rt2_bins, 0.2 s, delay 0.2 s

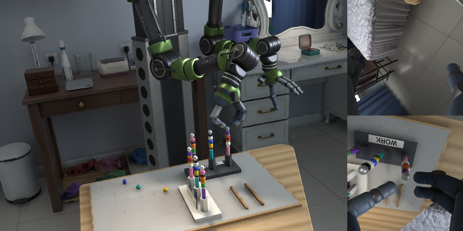R 528 -189 174, 1 -1 -100, 10 100 -1, 23, tips 0 -21 129, 12 20 131, -12 19 130. L 438 224 136, 66 0 -76, -75 6 -65, 126, tips 0 75 145, 12 -74 147, -12 -74 147. Base. Camera 1346 -957 670, -77 52 -37, 59 81 -9

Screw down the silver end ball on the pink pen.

0 128 128 128 128 128 128 209 128 128 128 128 128 128 128 128 128 128 128 128 128 128 128 0 128 128 128 128 128 128 128 128 128 128 128 128
